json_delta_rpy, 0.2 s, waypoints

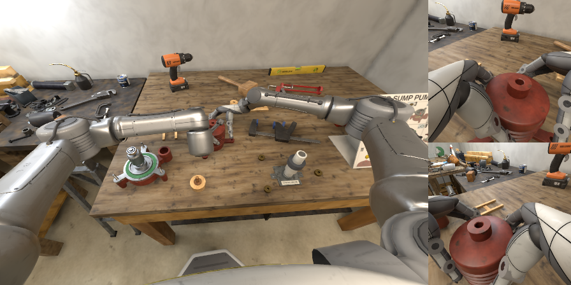R 647 -93 75, -39 48 -79, 78 63 0, 104, tips 6 -29 124, 25 110 136, 6 99 135, -11 98 131. L 616 -53 73, 39 -48 -79, -78 -63 0, 96, tips 9 7 134, 25 -110 136, 7 -100 135, -11 -98 131. Base. Camera 134 -12 580, 65 -9 -76, -14 -99 0

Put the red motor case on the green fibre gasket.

{"right": {"position": {"x": -0.2, "y": 0.2, "z": -0.1}, "rotation": {"roll": 0.0, "pitch": 0.0, "yaw": 0.1}, "thumb": {"thumb_x": -1.0, "thumb_y": 8.0, "thumb_z": 4.0}, "index": {"index_x": 0.0, "index_y": -4.0, "index_z": 1.0}, "middle": {"middle_x": 0.0, "middle_y": -3.0, "middle_z": 0.0}, "ring": {"ring_x": 0.0, "ring_y": 3.0, "ring_z": 0.0}}, "left": {"position": {"x": 0.2, "y": -0.1, "z": -0.1}, "rotation": {"roll": 0.1, "pitch": 0.0, "yaw": -0.1}, "grip": 0.90, "thumb": {"thumb_x": 0.0, "thumb_y": -1.0, "thumb_z": 0.0}, "index": {"index_x": 0.0, "index_y": -1.8, "index_z": -0.9}, "middle": {"middle_x": 0.0, "middle_y": 1.0, "middle_z": 0.0}, "ring": {"ring_x": 0.0, "ring_y": -3.0, "ring_z": 0.0}}, "base": {"forward": 0.1, "left": 0.2, "turn_left": 0.0}}
